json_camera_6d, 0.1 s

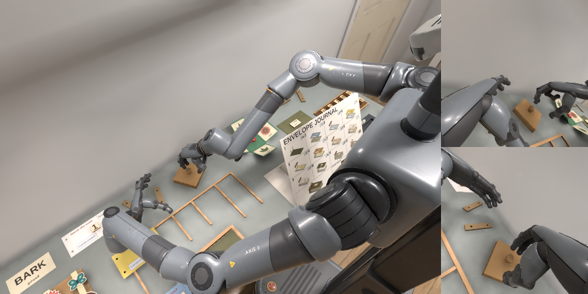R -109 79 1065, 2 64 76, -88 -35 32, 46, tips 16 16 124, 26 78 125, 6 78 125, -13 40 66. L -208 163 981, 75 -13 65, 58 59 -56, 96, tips 17 37 106, 32 -130 106, 6 -131 107, -20 -130 104. Base. Camera 964, -2 -64 -77
{"right": {"position": [-0.109, 0.079, 1.065], "rotation": [-0.477, 0.679, -0.557, -0.878, -0.352, 0.323], "gripper": 0.046, "thumb": [0.016, 0.016, 0.124], "index": [0.026, 0.078, 0.125], "middle": [0.006, 0.078, 0.125], "ring": [-0.013, 0.040, 0.066]}, "left": {"position": [-0.208, 0.163, 0.981], "rotation": [0.312, -0.795, -0.521, 0.582, 0.593, -0.557], "gripper": 0.096, "thumb": [0.017, 0.037, 0.106], "index": [0.032, -0.130, 0.106], "middle": [0.006, -0.131, 0.107], "ring": [-0.020, -0.130, 0.104]}, "base": [0.000, 0.000, 0.000]}

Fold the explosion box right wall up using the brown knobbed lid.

{"right": {"position": [-0.123, 0.075, 1.088], "rotation": [-0.477, 0.679, -0.558, -0.879, -0.354, 0.320], "gripper": 0.046, "thumb": [0.017, 0.016, 0.124], "index": [0.026, 0.078, 0.125], "middle": [0.006, 0.078, 0.125], "ring": [-0.013, 0.041, 0.065]}, "left": {"position": [-0.208, 0.163, 0.981], "rotation": [0.312, -0.794, -0.521, 0.581, 0.594, -0.557], "gripper": 0.096, "thumb": [0.017, 0.037, 0.106], "index": [0.032, -0.130, 0.107], "middle": [0.006, -0.131, 0.108], "ring": [-0.021, -0.130, 0.104]}, "base": [0.000, 0.000, 0.000]}
